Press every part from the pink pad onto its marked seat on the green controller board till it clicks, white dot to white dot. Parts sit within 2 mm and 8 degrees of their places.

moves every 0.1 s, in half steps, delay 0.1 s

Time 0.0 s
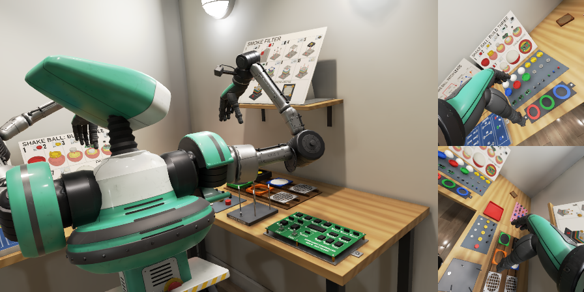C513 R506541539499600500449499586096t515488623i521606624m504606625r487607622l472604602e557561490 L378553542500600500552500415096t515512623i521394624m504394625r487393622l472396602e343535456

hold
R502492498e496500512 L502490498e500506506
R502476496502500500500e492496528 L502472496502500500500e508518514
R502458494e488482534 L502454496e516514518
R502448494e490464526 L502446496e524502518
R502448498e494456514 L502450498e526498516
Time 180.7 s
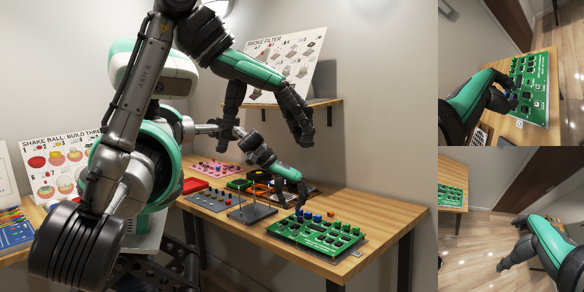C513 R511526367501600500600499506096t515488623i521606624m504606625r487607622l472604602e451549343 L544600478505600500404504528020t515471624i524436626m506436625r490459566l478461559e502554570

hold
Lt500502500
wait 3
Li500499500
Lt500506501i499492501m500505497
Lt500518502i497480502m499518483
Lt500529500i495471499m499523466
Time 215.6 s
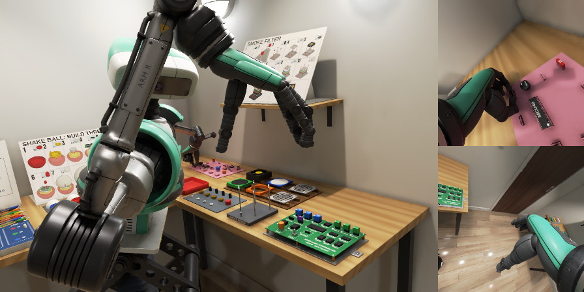C513 R511526367501600500600499506096t515488623i521606624m504606625r487607622l472604602e451549343 L453619678498600503557504418006t518469607i518439608m507456568r491460560l479460555e415542595

hold
Lm500499498r499499499l500499499
hold
hold
hold
L500496500
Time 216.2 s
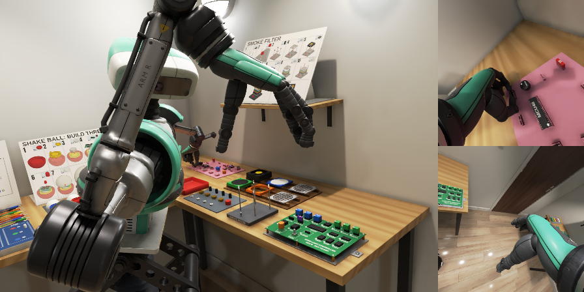C513 R511526367501600500600499506096t515488623i521606624m504606625r487607622l472604602e451549343 L453619678498600503557504418007t518469607i518439608m507455564r490458558l479459552e415542595

L500490500
L500480500
L500466500
L502446494
L506432482498502500500
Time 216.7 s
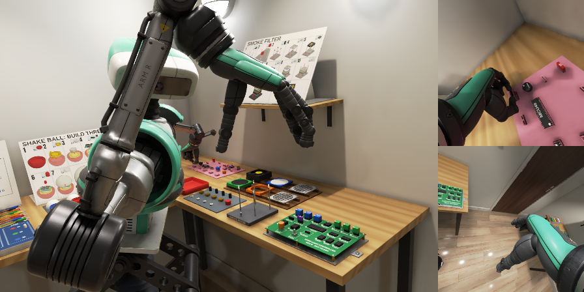C513 R511526367501600500600499506096t515488623i521606624m504606625r487607622l472604602e451549343 L453614678498600503557504418007t518469607i518439608m507455564r490458558l479459552e412541594

L518442446498506500500
L530458410498512500500
L540468390498516500500e454488470
L546474384498520500500e460494472
L552480386498524500500e470496478
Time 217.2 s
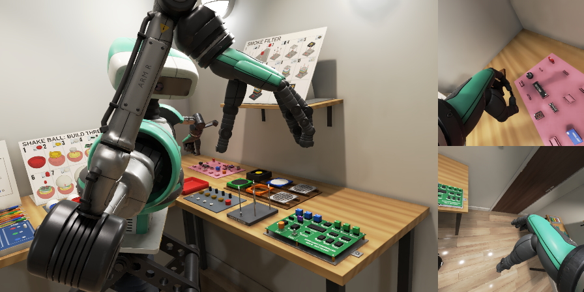C513 R511526367501600500600499506096t515488623i521606624m504606625r487607622l472604602e451549343 L459601660498600503550503413007t518469607i518439608m507455564r490458558l479459552e403537588

L558486388498526500500e482496486
L570494394496528500500
L582500400496530500500
L590502408496532500500
L592502412496534500500
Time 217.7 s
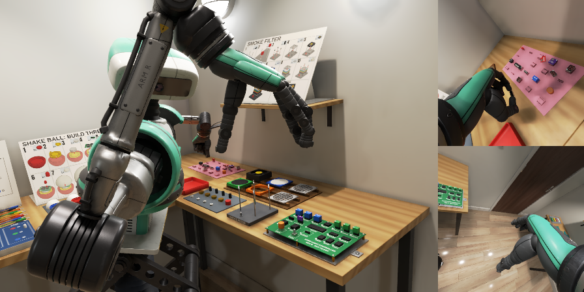C513 R511526367501600500600499506096t515488623i521606624m504606625r487607622l472604602e451549343 L479598628499600503524503403007t518469607i518439608m507455564r490458558l479459552e403536588

L594502412496534500500e552516534
L594500412498536500500
L592500412498538498500
L590500410498538498500
L590500410498540500500
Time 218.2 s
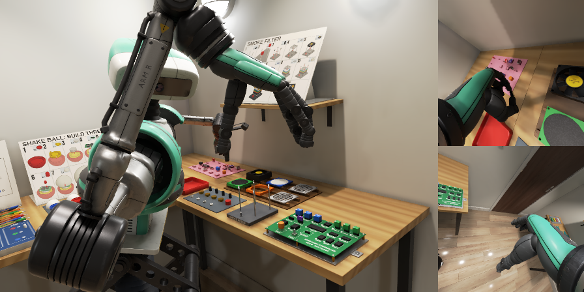C513 R511526367501600500600499506096t515488623i521606624m504606625r487607622l472604602e451549343 L502598607499600502494501400007t518469607i518439608m507455564r490458558l479459552e416539595

L588500410498542500500
L586500408498542498500
L584500406498542498500
L582498404498544498500
L578498402498544498500t499497498r500499499
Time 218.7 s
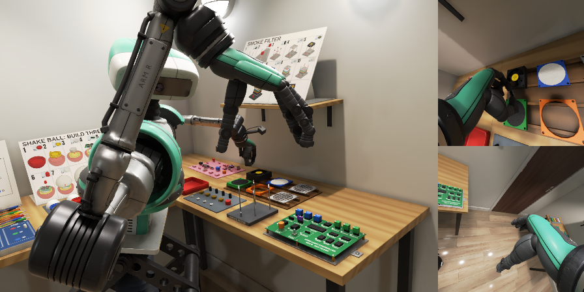C513 R511526367501600500600499506096t515488623i521606624m504606625r487607622l472604602e451549343 L528598578500600500452500412007t518469607i518439608m507455564r490458558l479459552e445545600

L574498398498544498500
L572500396498546498500e586514486
L570500394500548498500e586508480
L566498394500548498500
L560500390498548498500
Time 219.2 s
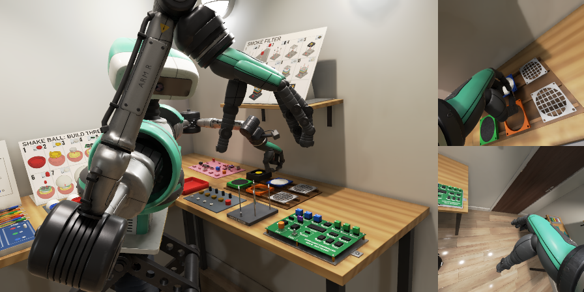C513 R511526367501600500600499506096t515488623i521606624m504606625r487607622l472604602e451549343 L548598549500600500420500441007t517469607i518439608m507455564r490458557l479459552e470550595

L558500388498550498500
L554500386498552498500
L548498384498554498500e566504458
L542498384498554496500e562504454
L539498382498554496500e560506450
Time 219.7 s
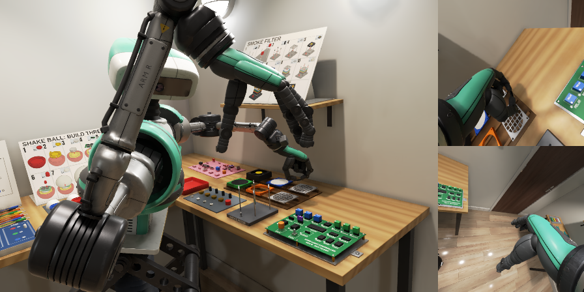C513 R512526367501600500600499506096t515488623i521606624m504606625r487607622l472604602e451549343 L561598521500600499402500480007t517469607i518439608m507455564r490458557l479459552e486552586

L532502384498556498500e556508448
L526500386498556496500e550504448
L520504388498556496500e546504446
L514506392498556498500
L508508398498554498500
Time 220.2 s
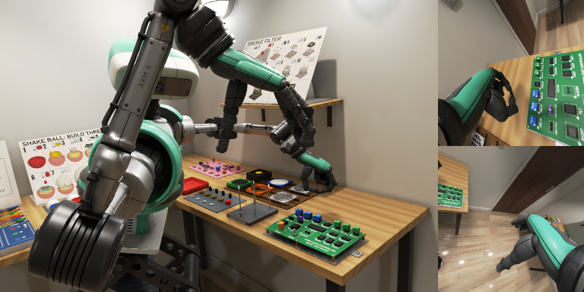C513 R512526367501600500600499506096t515488623i521606624m504606625r487607622l472604602e451549343 L569599489501600499405501532007t517469607i518439608m507455564r490458557l479459552e501553571

L504508402498554496500
L500512410498552496500
L498518422498548498500
L498538452498532498500e512516468
L498556482e502520488
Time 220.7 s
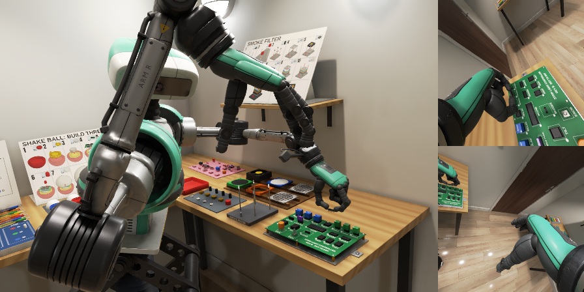C513 R511526367501600500600499506096t515488623i521606624m504606625r487607622l472604602e451549343 L569603461501600498435503576007t517469607i518439608m507455564r490458557l479459552e510558553

L500550498498502498500
L500534502
L500518502
hold
hold
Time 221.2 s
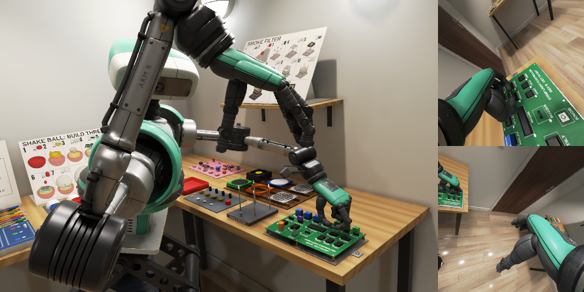C513 R511526367501600500600499506096t515488623i521606624m504606625r487607622l472604602e451549343 L569613460502600497437504578007t517469607i518439608m507455564r490458557l479459552e510561553

hold
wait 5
L500504502500500504500
L500510502502500508500
L500512500
L500512500500500502500
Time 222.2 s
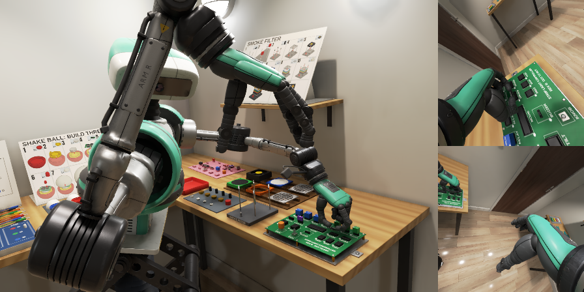C513 R511526367501600500600499506096t515488623i521606624m504606625r487607622l472604602e451549343 L569614460499600498437501577007t517469607i518439608m507455564r490458557l479459552e510562552

L500510500
L500506500
hold
hold
L498500500
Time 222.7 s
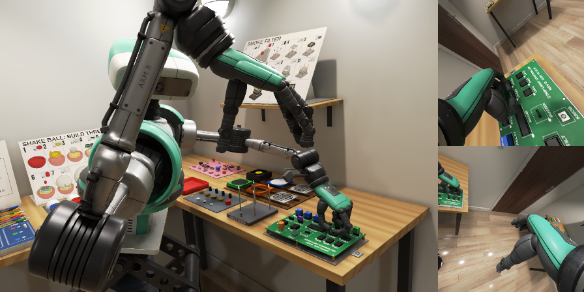C513 R511526367501600500600499506096t515488623i521606624m504606625r487607622l472604602e451549343 L569616460498600497437501577007t517469607i518439608m507455564r490458557l479459552e510563552

hold
L500500500
hold
hold
L500502500
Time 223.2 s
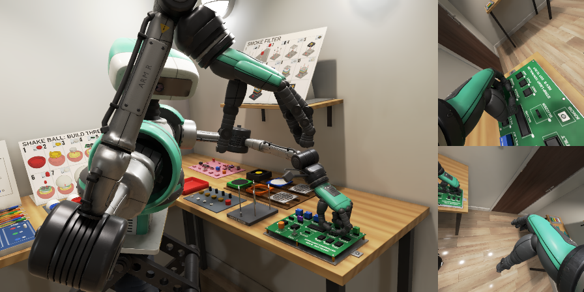C513 R511526367501600500600499506096t515488623i521606624m504606625r487607622l472604602e451549343 L569616460498600497437501577007t517469607i518439608m507455564r490458557l479459552e510563552

L498504500
L498508502
L498512502
L498516502
L498518502
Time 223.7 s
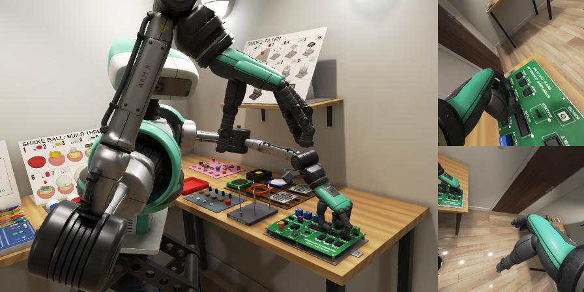C513 R511526367501600500600499506096t515488623i521606624m504606625r487607622l472604602e451549343 L569617460499600497437502577007t517469606i518438608m507455564r490458557l479459552e510563552

L498520502
L498524502t499499499i501506498
hold
hold
hold
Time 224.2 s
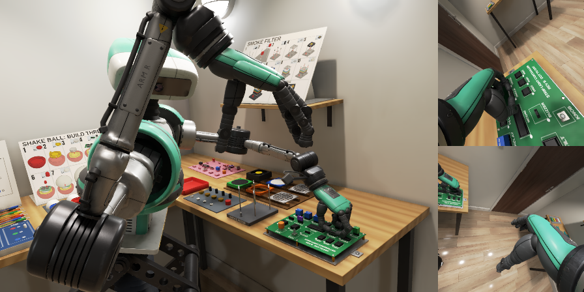C513 R511526367501600500600499506096t515488623i521606624m504606625r487607622l472604602e451549343 L569618460499600497437502577006t517468605i518439606m507455564r490458557l479459552e510564552

L498520504
hold
L496522504
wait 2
L498510502i500503500
L500500500i500501500
L502498500t500501500i500499500
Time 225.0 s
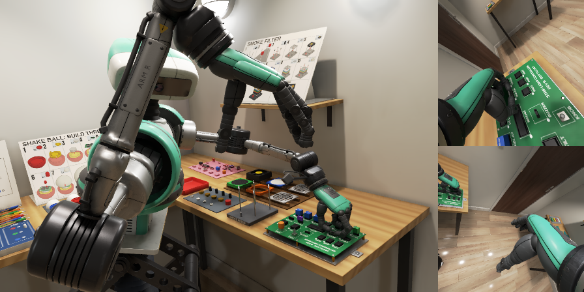C513 R511526367501600500600499506096t515488623i521606624m504606625r487607622l472604602e451549343 L569618460499600497437502577006t516468605i518439607m507455564r490458557l479459552e510564552

Lt500502500i500498500
Lt500503500i500498500
hold
Lt500501500i500498500m500500501r500500501l500500501
Lm500501505r500502503l500500503
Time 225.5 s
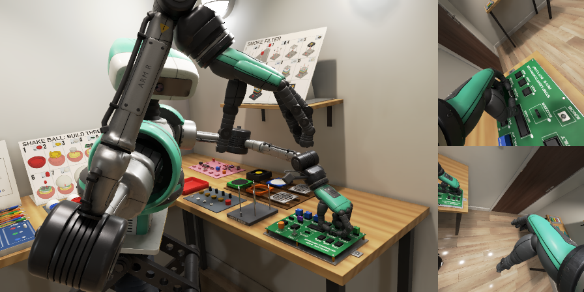C513 R511526367501600500600499506096t515488623i521606624m504606625r487607622l472604602e451549343 L569618460498600497437501577011t516471605i518436607m507455564r490458557l479459552e510563552

L498492500
L498486500r500500502
L500484500t500501501m500500502r500500502l500500501
L500488500t501498501i500502501m500500505r500500506l501502504
L500492502498500498500t501496501i500504501r500501505l501502504
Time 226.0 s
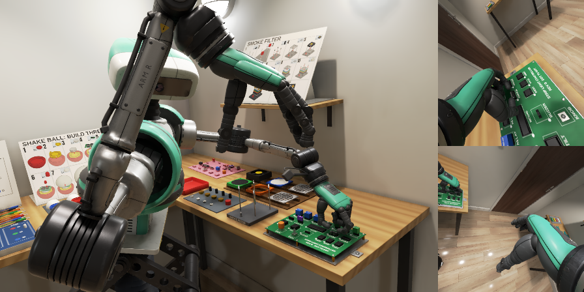C513 R511526367501600500600499506096t515488623i521606624m504606625r487607622l472604602e451549343 L569615460498600497437501577011t517472606i518435607m507456571r490460563l478460557e510562552

L498496502498500494500i500504501
L498498502496500492500t500497500i500505500l500500501
L498500502496500492500t500498500i500505500
Lt500498500
L500502502t500498500i500503500
